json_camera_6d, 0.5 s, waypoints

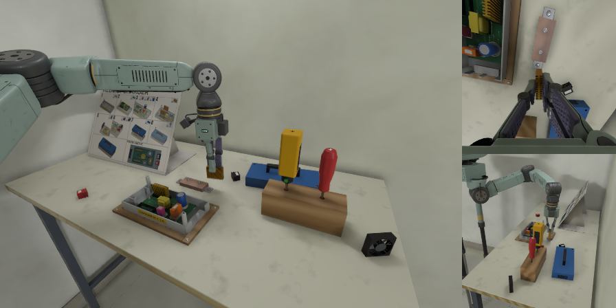R -52 33 612, 3 90 43, 25 -42 87, 11. Base. Camera 1182, -3 -90 -43
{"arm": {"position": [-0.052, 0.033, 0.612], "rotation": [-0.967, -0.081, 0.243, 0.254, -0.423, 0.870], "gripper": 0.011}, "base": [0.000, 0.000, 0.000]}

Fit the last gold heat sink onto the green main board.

{"arm": {"position": [-0.194, 0.046, 0.535], "rotation": [-0.911, -0.153, 0.383, 0.411, -0.405, 0.816], "gripper": 0.000}, "base": [0.000, 0.000, 0.000]}
